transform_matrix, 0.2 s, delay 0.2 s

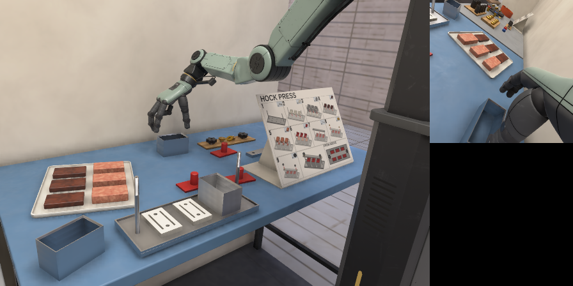R 651 181 107, 0 2 -100, -3 100 2, 108, tips 19 -8 149, 31 119 150, 8 120 150, -13 48 79. Base. Camera -386 638 448, 80 -50 -33, -51 -86 6
matrix: -1.000 -0.026 -0.003 0.651 -0.026 0.999 0.020 0.181 0.002 0.020 -1.000 0.107; gripper: 0.108; thumb: 0.019 -0.008 0.149; index: 0.031 0.119 0.150; middle: 0.008 0.120 0.150; ring: -0.013 0.048 0.079
base: 0.000 0.000 0.000

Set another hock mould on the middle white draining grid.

matrix: -0.999 -0.043 0.001 0.656 -0.043 0.999 0.015 0.177 -0.002 0.015 -1.000 0.107; ring: -0.013 0.048 0.080
